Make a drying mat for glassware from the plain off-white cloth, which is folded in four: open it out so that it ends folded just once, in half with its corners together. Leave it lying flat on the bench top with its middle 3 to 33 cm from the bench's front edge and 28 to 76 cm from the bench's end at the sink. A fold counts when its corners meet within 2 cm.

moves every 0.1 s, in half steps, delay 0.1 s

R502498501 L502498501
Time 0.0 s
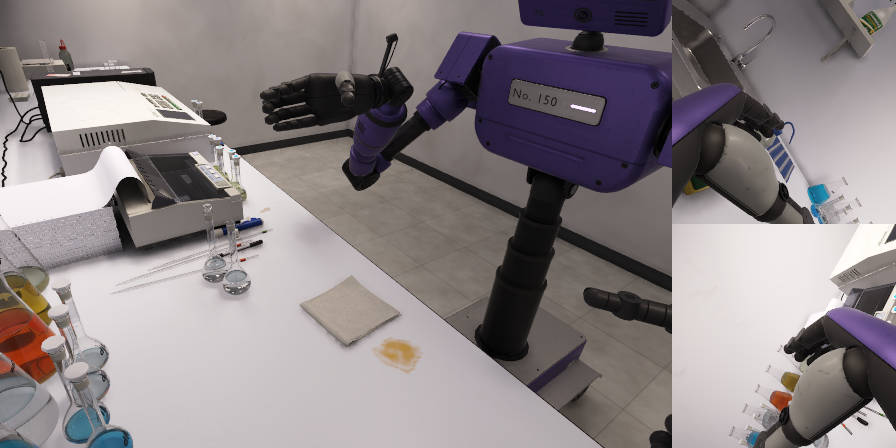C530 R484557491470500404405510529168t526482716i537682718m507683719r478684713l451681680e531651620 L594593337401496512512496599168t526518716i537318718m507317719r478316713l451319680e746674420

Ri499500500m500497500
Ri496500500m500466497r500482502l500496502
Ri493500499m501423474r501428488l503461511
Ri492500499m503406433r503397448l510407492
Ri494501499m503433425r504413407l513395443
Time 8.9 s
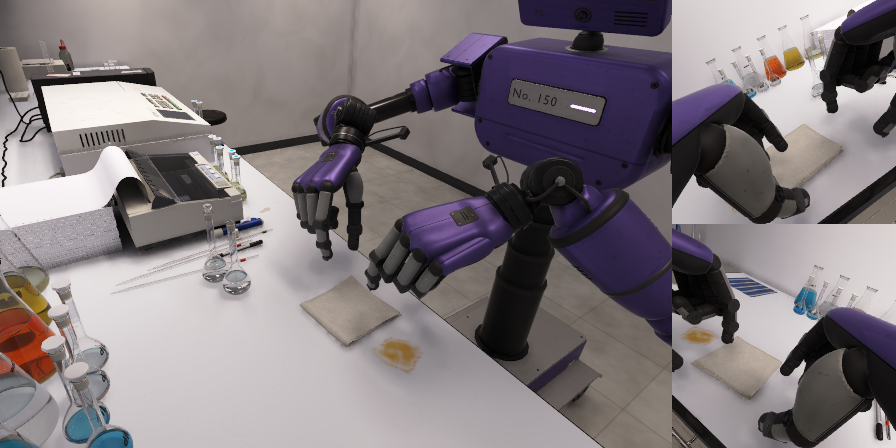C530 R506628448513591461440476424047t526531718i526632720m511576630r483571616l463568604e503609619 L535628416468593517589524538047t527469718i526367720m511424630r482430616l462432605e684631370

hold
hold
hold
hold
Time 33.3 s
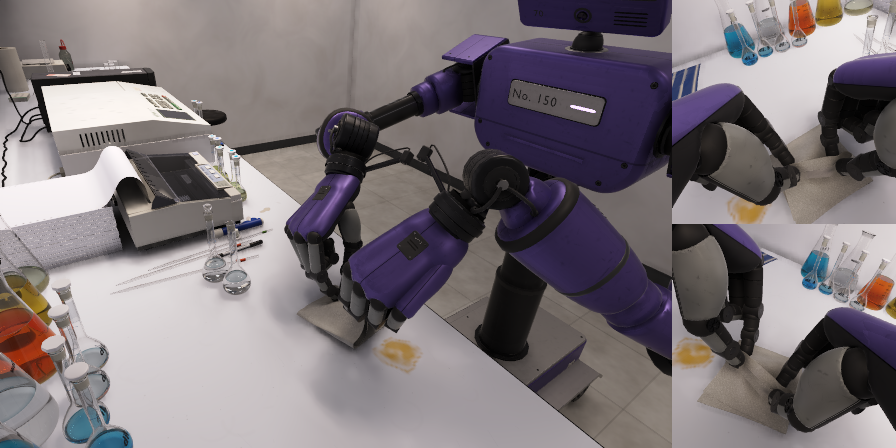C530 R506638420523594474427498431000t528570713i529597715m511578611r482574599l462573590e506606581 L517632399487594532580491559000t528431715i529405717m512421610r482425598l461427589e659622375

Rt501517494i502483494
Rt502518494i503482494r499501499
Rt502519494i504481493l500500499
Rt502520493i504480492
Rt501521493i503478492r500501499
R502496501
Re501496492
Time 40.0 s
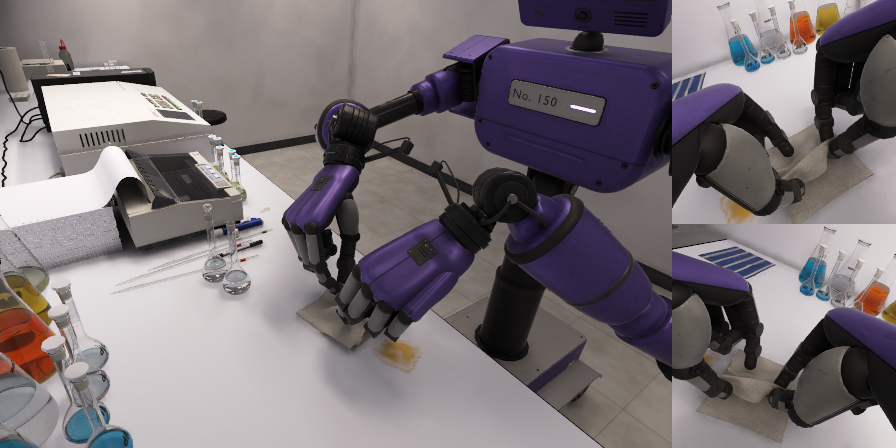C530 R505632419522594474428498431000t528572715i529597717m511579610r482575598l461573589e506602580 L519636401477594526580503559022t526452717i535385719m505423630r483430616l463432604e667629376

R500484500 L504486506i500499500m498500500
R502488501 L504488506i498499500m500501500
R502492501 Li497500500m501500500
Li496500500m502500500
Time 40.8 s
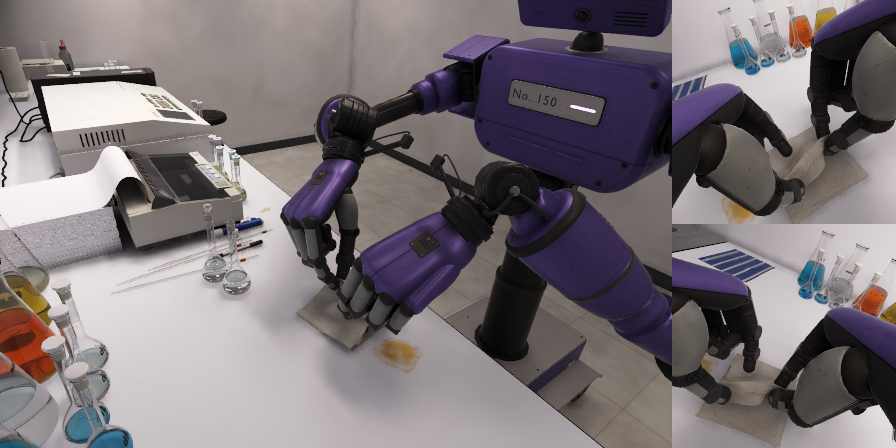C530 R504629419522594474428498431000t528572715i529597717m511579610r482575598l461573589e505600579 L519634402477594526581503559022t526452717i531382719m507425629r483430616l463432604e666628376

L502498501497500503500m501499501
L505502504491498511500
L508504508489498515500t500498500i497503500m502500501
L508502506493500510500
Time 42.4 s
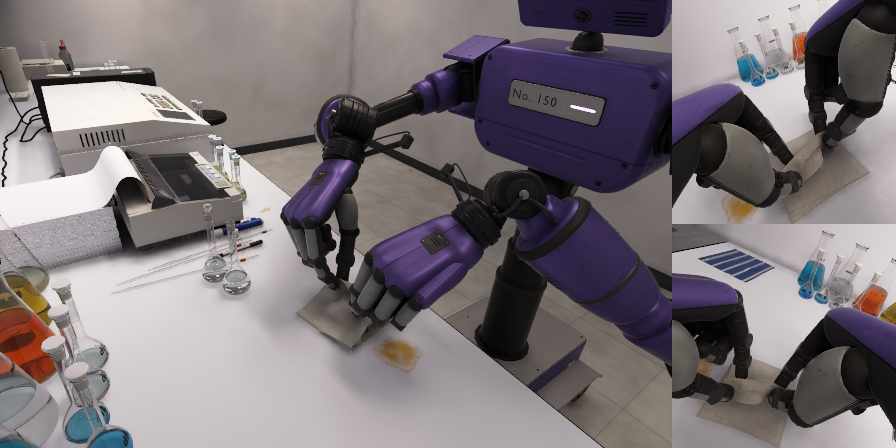C530 R504629419522594474428498431000t528572715i529597717m511579610r482575598l461573589e505600579 L520635403468593518579516559002t527439718i528398720m511424630r483430616l463432604e673632375

L505496504498500504500t499496500i500506500
L505498504498500504500t499496500i500505500
Lt500496500i501506500
L504500502499500502500t500496500i501506500
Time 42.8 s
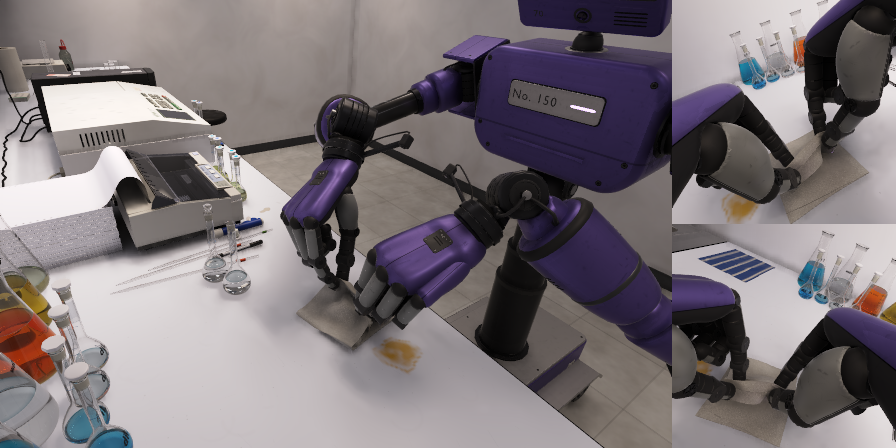C530 R504629419522594474428498431000t528572715i529597717m511579610r482575598l461573589e505600579 L521634404466592517579518559000t526434718i528405720m511424630r483430616l463432604e674633375

L502498501t500496500i501506499
Lt500495500i501506499
Lt500498499i500503499
Lt501488496i502514496m500500498r500500498l500500498
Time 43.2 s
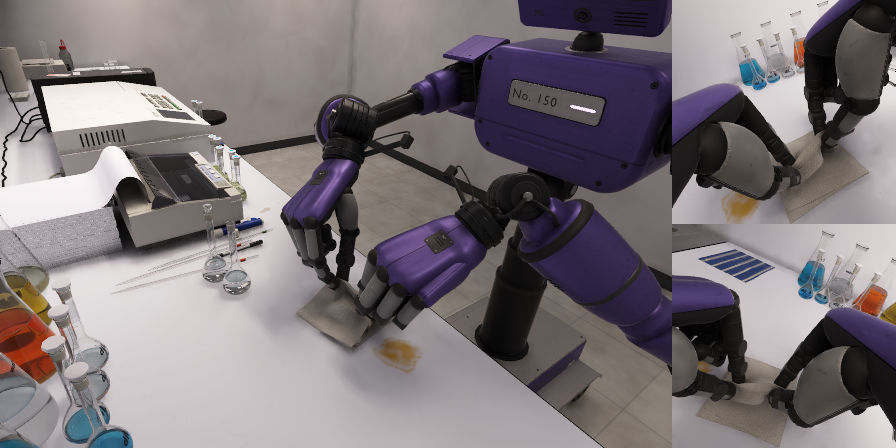C530 R504629419522594474428498431000t528572715i529597717m511579610r482575598l461573589e505600579 L521634404465592517579519559000t526433719i529406721m511424630r483430616l463432604e675634375

Lt502475491i504527490m500501494r500500495l501499496
Lt504463486i507537484r500500495l501499495
Lm500500494r500500495l502499496
Lm500500494r500499495l501499496
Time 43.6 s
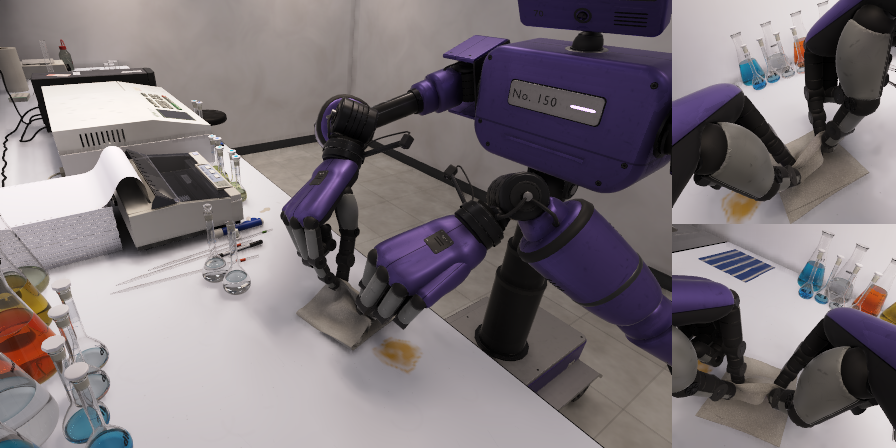C530 R504629419522594474428498431000t528572715i529597717m511579610r482575598l461573589e505600579 L521634404465592517579519559000t526433718i529408720m511424624r483430611l463431600e675634375

Lm500500494r500499495l501499496
Lm500500495r500499495l500499496
R500496500 L502494501m500500495r500499495l500499496
R498492499 L499488497501500498500m500500495r500499495l500499496
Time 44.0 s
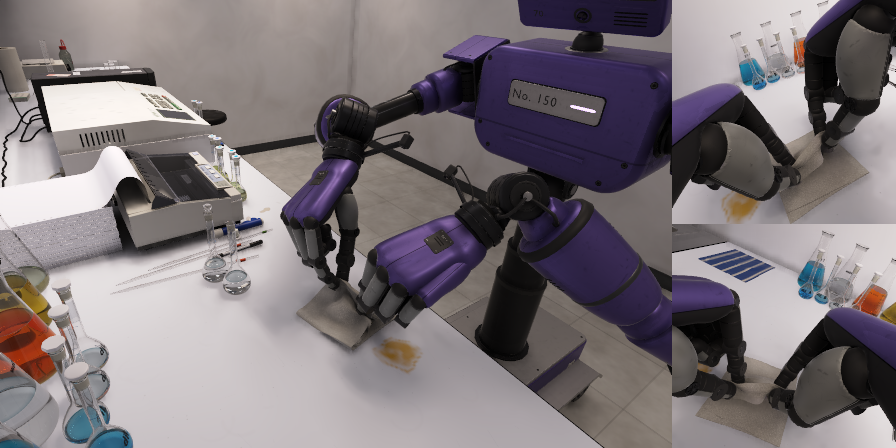C530 R504629419522594474428498431000t528572715i529597717m511579610r482575598l461573589e505600579 L521634404465592517579519559000t526433718i529408720m511424617r483429605l463429595e675634375

R497488497 L493480495502500496500m500499495r499499495l500499496
R495484496 L492476494502502494500m500499496r499498496l500499497
R493484495 L492474494m500498497l500498498
R494482493500500500500 L491470492503500497500m500498498r500497498
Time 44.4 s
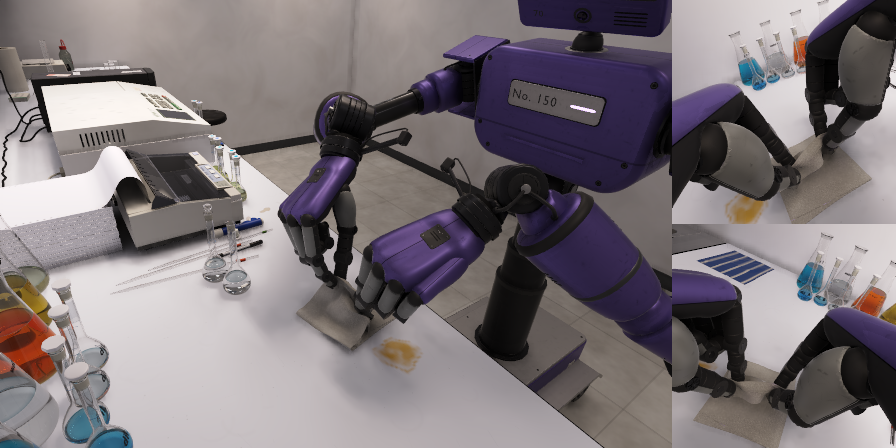C530 R503627418522594474428498431000t528572715i529597717m511579610r482575598l461573589e505599578 L519630402468593519580516558000t526433718i529408720m511423611r483427599l462428590e671631375

R494482493 L491472492503500497500
R492482494500500500500 L491472492502502496500
R493484495 L492476492502500496500r499499499
R496486494500500500500 L494476493
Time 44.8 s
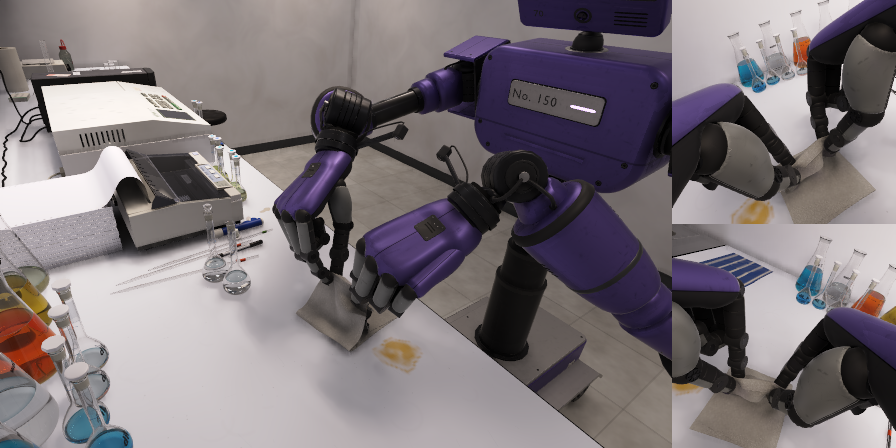C530 R500623416523594474428499431000t528572715i529597717m511579610r482575598l461573589e505597575 L517625400471593521581512558000t526433718i529408720m511421610r483425598l461426589e667626374

R499490497 L496482494500500500500
L498488499500500500500
R502496501
hold
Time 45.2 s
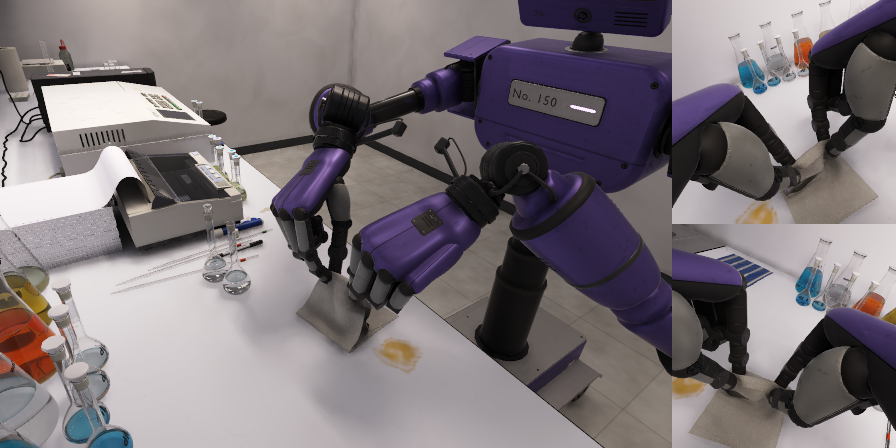C530 R500622415523594475428499431000t528572715i529597717m511579610r482575598l461573589e505595574 L516622399472594522581510558000t526433718i529408720m511421610r482425598l461426589e664623374

hold
hold
hold
R494484498e503486484 L495484496
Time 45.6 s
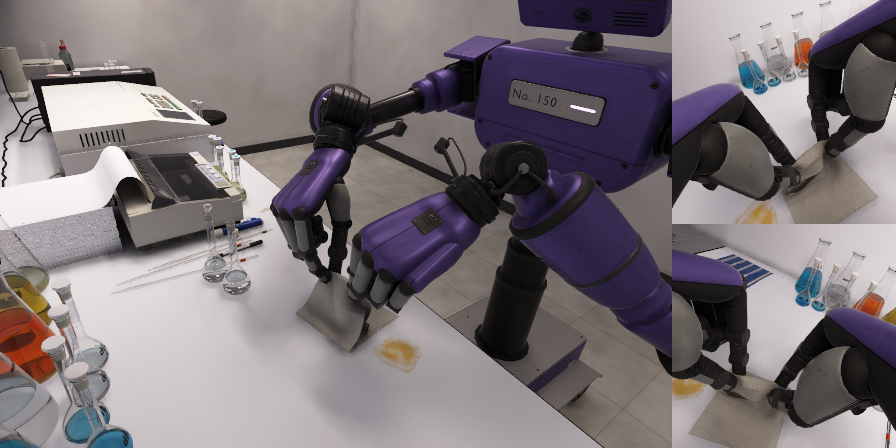C530 R500622415523594474428499431000t528572715i529597717m511579610r482575598l461573589e505595574 L516622399472594522581511558000t526433718i529408720m511421610r482425598l461426589e664623374

R489468491 L488470488503500499500
R480450485499500502500 L478452480504500495500
R477444482 L473444476502500494500
R473436476 L470438474502500496500
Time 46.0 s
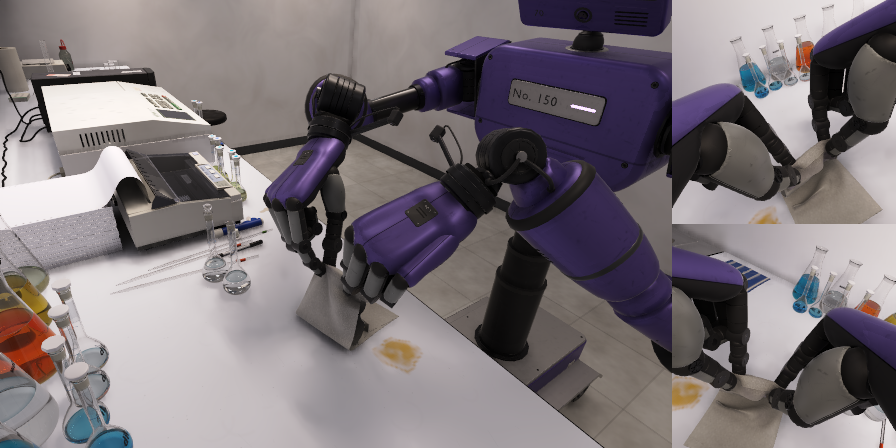C530 R496615412523594474428499431000t528572715i529597717m511579610r482575598l461573589e505591572 L512615396474594524581507558000t526433718i529408720m511421610r482425598l461426589e660619373

R473434476497502503500 L469438476503500499500
R473436477495502507500 L472436475
R473438477492502509500 L472436475495498507500e470456500
R474436478488502512500 L473436476491498511500
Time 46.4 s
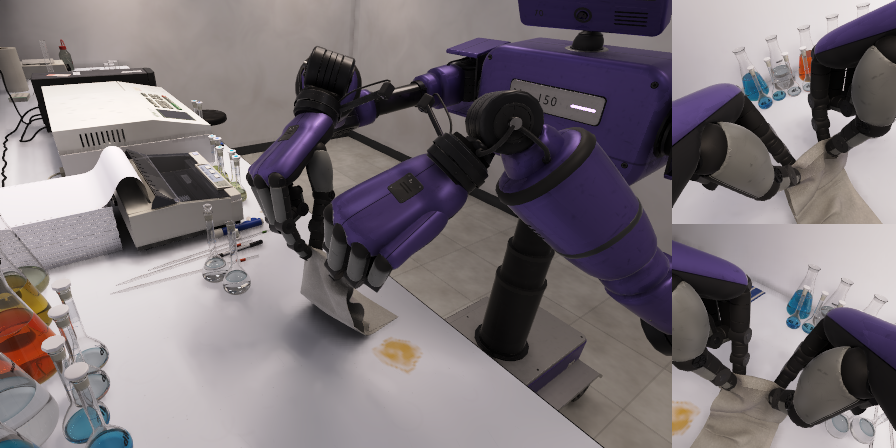C530 R489601407521594473428497431000t528572715i529597717m511579610r482575598l461573589e506581565 L505602390477594526582504557000t526433718i529408720m511421610r482425598l461426589e650607374

R474436478486502513500e504482486 L475436476489498515500
R475436476485502515500e504480486 L475436476490498519500
R473440477485502515500 L473438476490498519500
R472444475486500513500 L472444473488498517500
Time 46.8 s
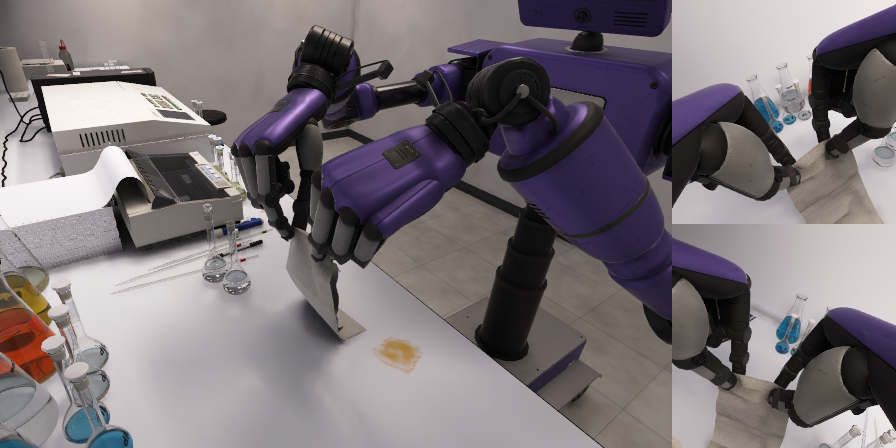C530 R482588401512593465429484432000t528572715i529597717m511579610r482575598l461573589e506575563 L498588384468593519581516557000t526433718i529408720m511421610r482425598l461426589e647599373

R470448474486500513500 L469446471488498517500
R466450472486502513500 L467452471490498518500
R467454471486502513500 L465458470490498518500
R467462471486502513500 L467462471490498518500
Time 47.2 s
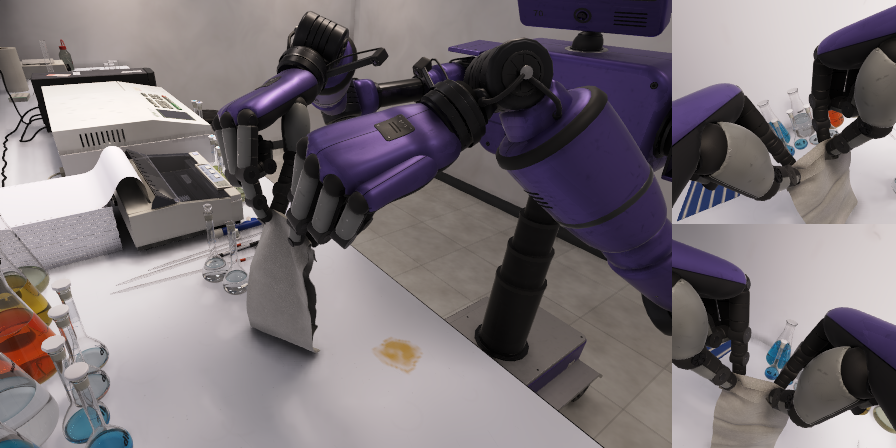C530 R474576394505591458431473433000t528572715i529597717m511579610r482575598l461573589e507571560 L490577377460591513579528555000t526433718i529408720m511421610r482425598l461426589e645595373

R470470474486502512500 L470468474491498516500
R474478480487504510500 L477476477492498514500
R478482484490504509500 L481480483495498513500
R488486488491502507500 L486486487495498511500
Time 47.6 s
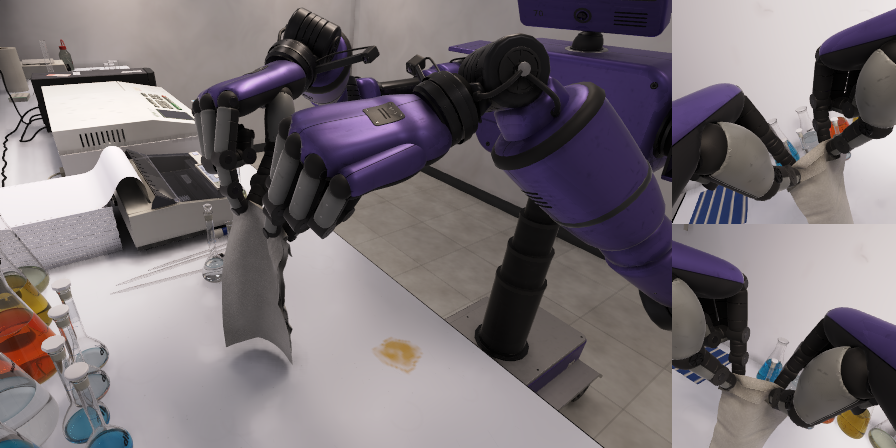C530 R467570387499588452433464435000t528572715i529597717m511579610r482575598l461573589e509569557 L483571371452588508576537553000t526433718i529408720m511421610r482425598l461426589e643592373

R492490492 L491492492
Re507502488 L497496497498498506500
hold
hold
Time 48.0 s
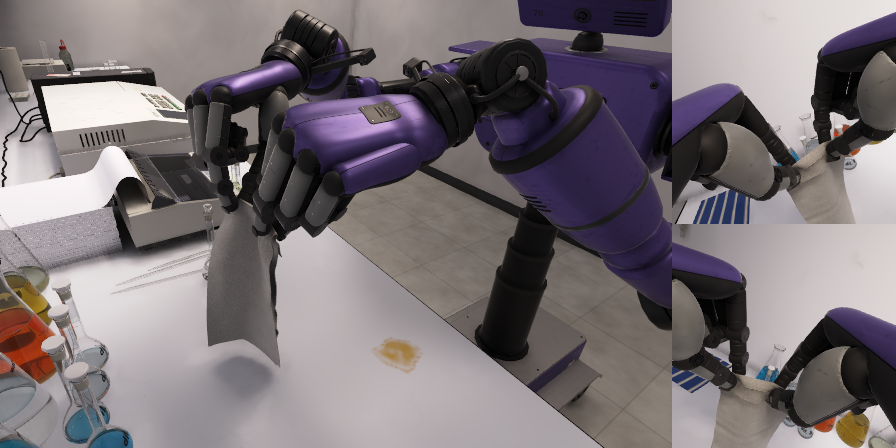C530 R465569386497586450433460437000t528572715i529597717m511579610r482575598l461573589e509569556 L480570369449586506575540553000t526433718i529408720m511421610r482425598l461426589e642593374

R504496502499500502500
hold
hold
hold
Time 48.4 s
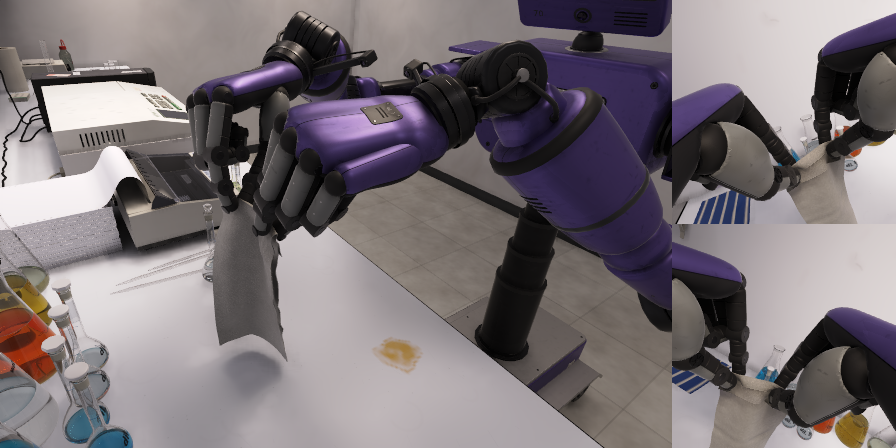C530 R465569385496586449434460437000t528572715i529597717m511579610r482575598l461573589e509569556 L480570369449586506574541553000t526433718i529408720m511421610r482425598l461426589e643593374

hold
hold
hold
hold
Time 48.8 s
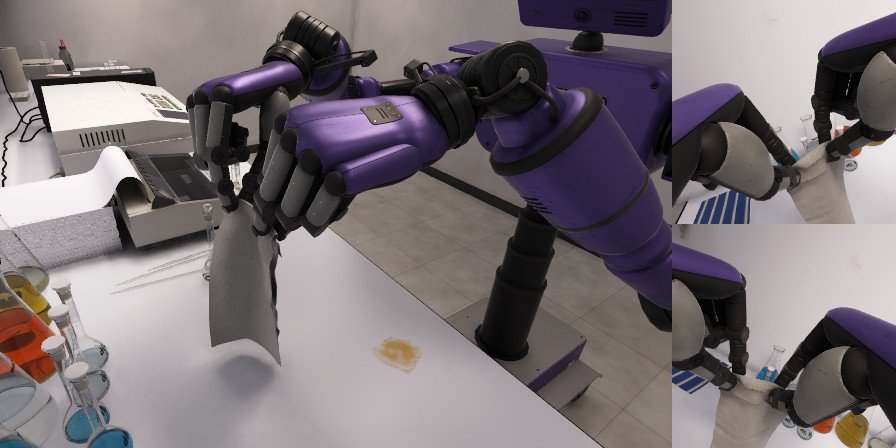C530 R465569385496586449434460437000t528572715i529597717m511579610r482575598l461573589e509569556 L480570369449586506574541553000t526433718i529408720m511421610r482425598l461426589e643593374

hold
hold
hold
hold
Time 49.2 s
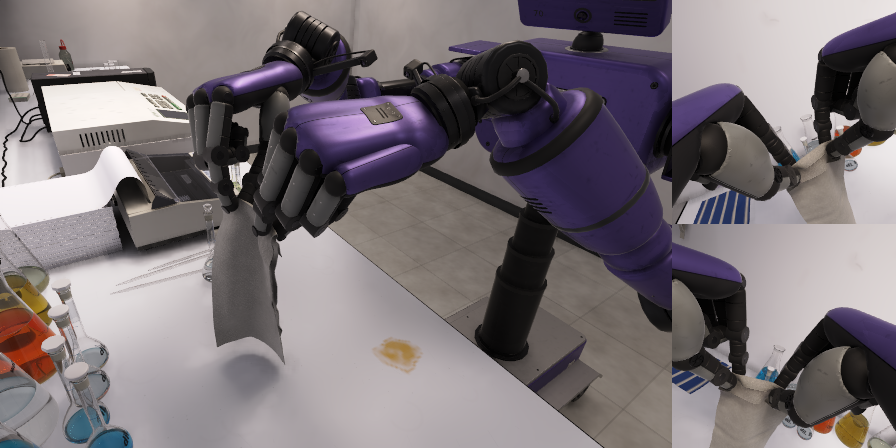C530 R465569385496586449434460437000t528572715i529597717m511579610r482575598l461573589e509569557 L480570369449586506574541553000t526433718i529408720m511421610r482425598l461426589e643593374

hold
hold
hold
hold
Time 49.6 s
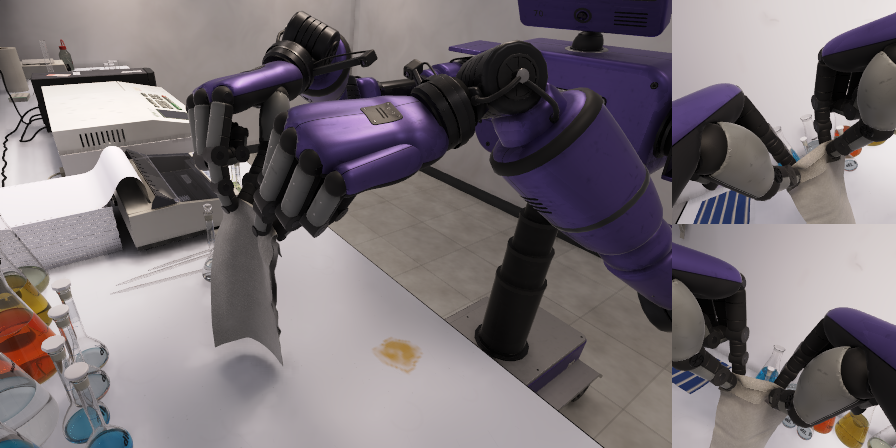C530 R465569385496586449434460437000t528572715i529597717m511579610r482575598l461573589e509569557 L480570369449586506574541553000t526433718i529408720m511421610r482425598l461426589e643593374

hold
hold
hold
hold
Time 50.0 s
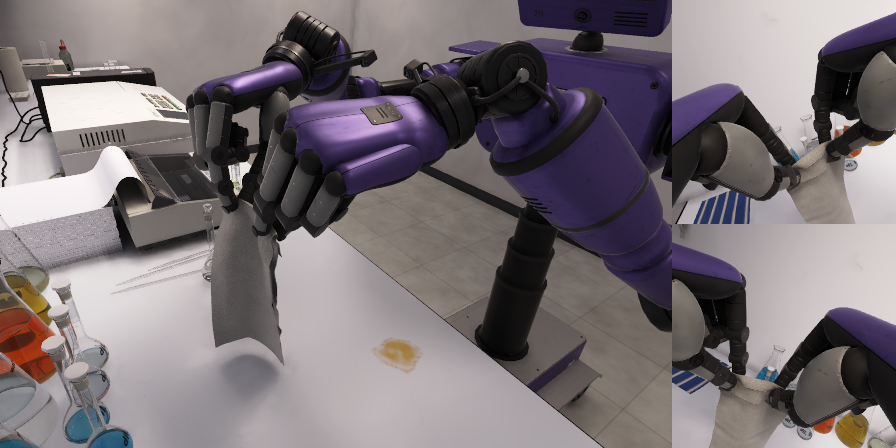C530 R465569385496586449434460437000t528572715i529597717m511579610r482575598l461573589e509569557 L480570369449586506574541553000t526433718i529408720m511421610r482425598l461426589e643593374

hold
hold
R512502512501502498500 L513504510
R522510520502504496500 L523512518
R531520530503504497500 L532520527
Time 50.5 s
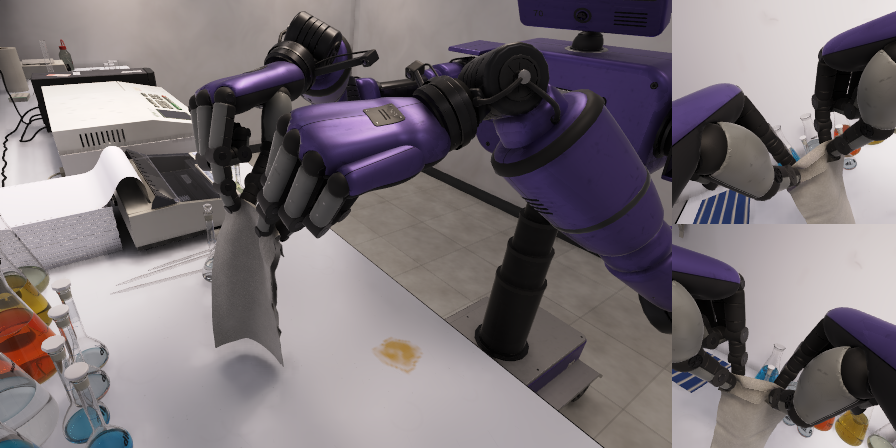C530 R466570387496586450433460438000t528572715i529597717m511579610r482575598l461573589e508569557 L482571370449586506574541553000t526433718i529408720m511421610r482425598l461426589e644594373

R535528535506504496500 L538526534501500498500e516526498
R537536535508504492500 L540534534
R538538534508502491500 L537536531503502493500
R535542530510500491500 L535542530505502489500
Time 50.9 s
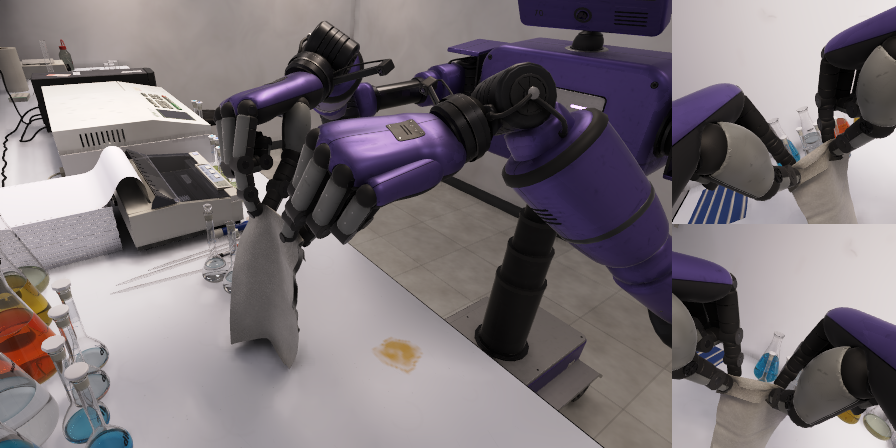C530 R473576394497587451429464440000t528572715i529597717m511579610r482575598l461573589e506575563 L490577376448585505573541554000t526433718i529408720m511421610r482425598l461426589e649601372

R532544527510498491500 L531544529507502490500
R532548527511496489500e501516503 L532544527507502490500
R532550527511498489500 L533546525507502488500
R532548527510498491500 L530546526507502488500
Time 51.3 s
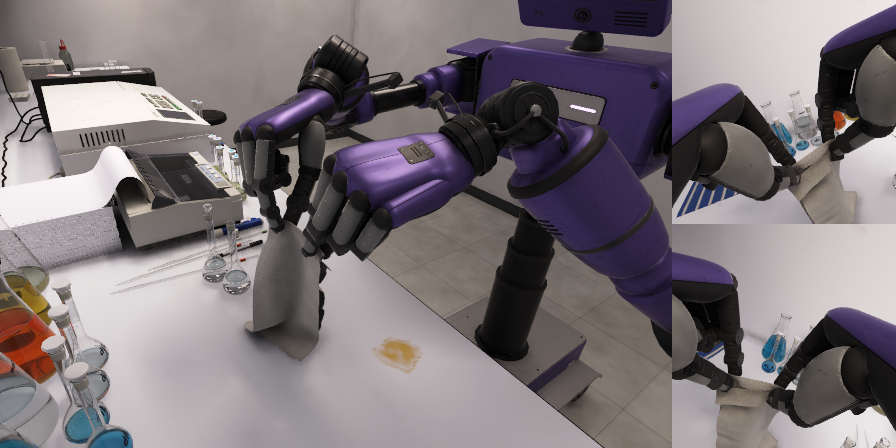C530 R480587400502590456427471439000t528572715i529597717m511579610r482575598l461573589e505580567 L497587382453588509575535555000t526433718i529408720m511421610r482425598l461426589e653607371

R533548525510498491500 L530546526507502490500
R530550526510498491500 L529546528505502489500
R530548526510498491500 L530546526505502487500e503512503
R532548527510498491500 L529546528507502488500e503512503
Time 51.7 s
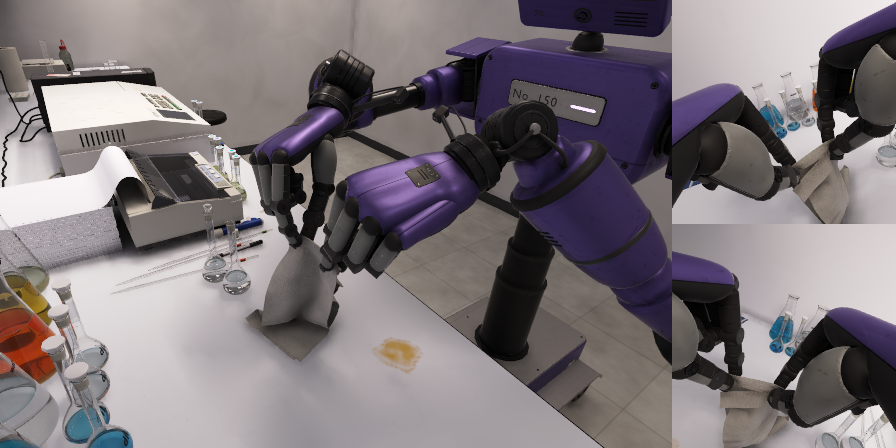C530 R487597406506592460425478437000t528572715i529597717m511579610r482575598l461573589e504585570 L503598388458590512578528556000t526433718i529408720m511421610r482425598l461426589e657613372

R532548527511498489500 L530546526507500488500
R533548525511498489500e504516500 L531546524507502488500
R530548526510498491500 L530546526507502488500
R530548526508498491500 L530546526507502488500
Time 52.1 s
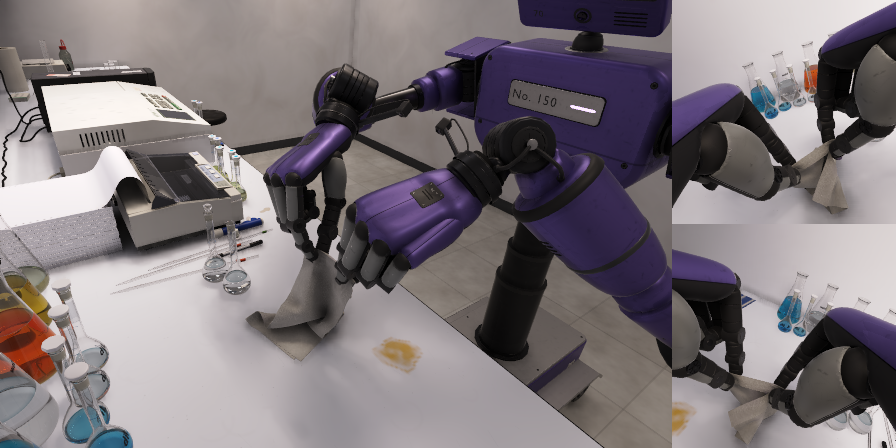C530 R494608412512593466424486436000t528572715i529597717m511579610r482575598l461573589e504590574 L510609394465592517579519558000t526433718i529408720m511421610r482425598l461426589e660617372

R530550526509500489500 L530546526507502490500
R530550526511500489500 L530548526507500488500
R531550524511498489500 L530548526507500488500
R531548524511498489500 L528546525506502485500
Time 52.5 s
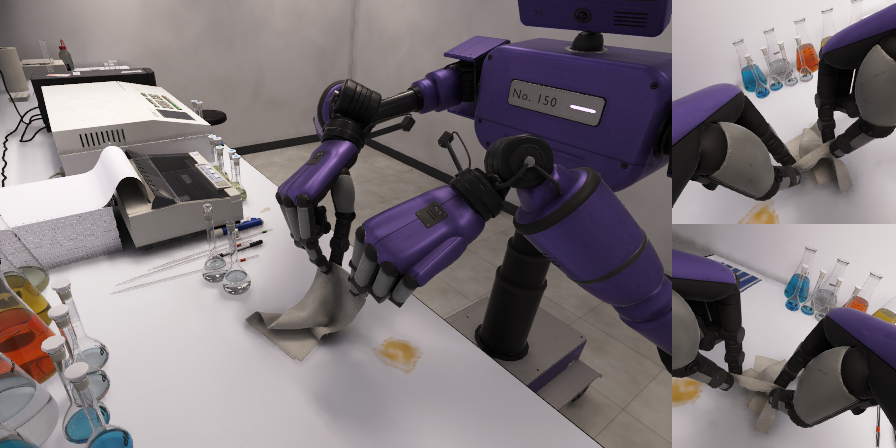C530 R501620418519594471424495436000t528572715i529597717m511579610r482575598l461573589e505596577 L517620400471593522580511559000t526433718i529408720m511421610r482425598l461426589e664623373

R530548526511498489500e505516498 L528546525506502485500
R530542526510498491500 L528540525507502488500
R530532526508500491500 L530532526507500490500
R529522523508500492500 L527520524505500493500
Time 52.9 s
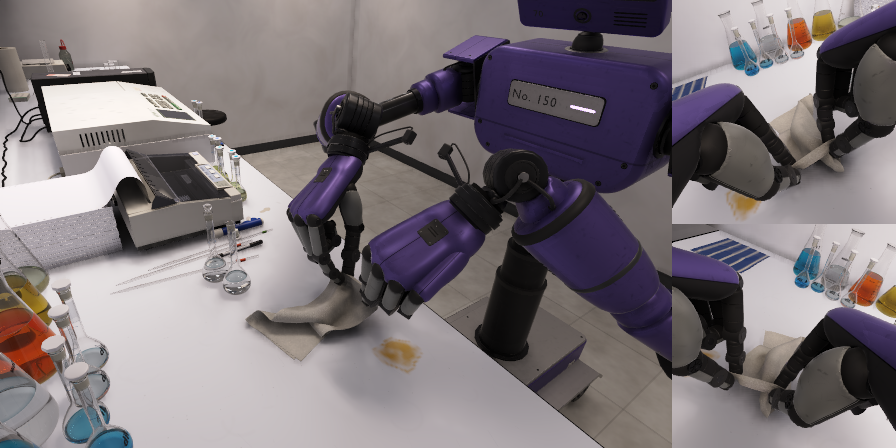C530 R508630424526594477424505435000t528572715i529597717m511579610r482575598l461573589e505600579 L524630406479594527581501558000t526433718i529408720m511421610r482425598l461426589e666627375

R524516521 L524516521502502494500
R518510514503498497500 L518512514501502494500
R513506510503498497500 L513504510
R508502506
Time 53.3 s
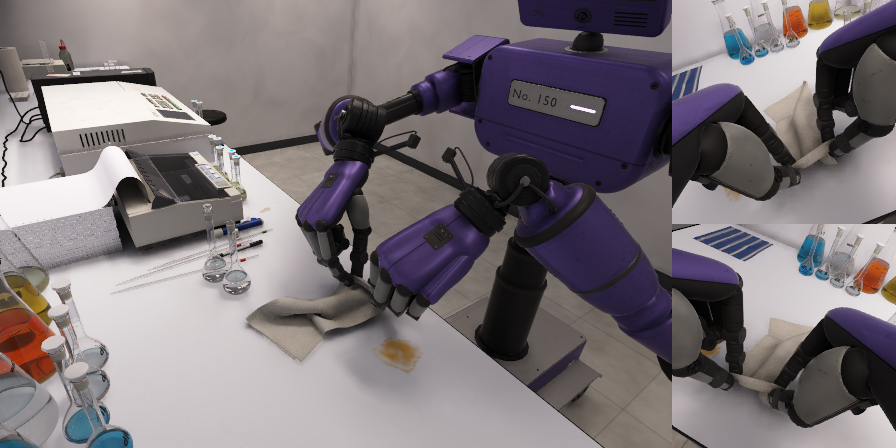C530 R512633427528593479424508435000t528572715i529597717m511579610r482575598l461573589e505603581 L528634410482594529581498558000t526433718i529408720m511421610r482425598l461426589e668630375

L504498502501500498500
hold
hold
hold
